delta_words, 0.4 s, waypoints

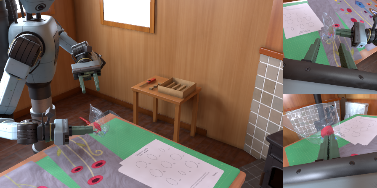R -183 557 906, 96 8 25, 26 -7 -96, 2. L -195 458 1053, 28 48 -83, -96 7 -28, 44. Camera 661, 0 42 91, 100 -1 0

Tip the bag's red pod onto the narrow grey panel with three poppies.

R right 5 down 1 away 1 tipaway 4 cw 4 tipleft 1 close 2 L left 3 up 14 near 5 tipaway 1 ccw 5 tipleft 5
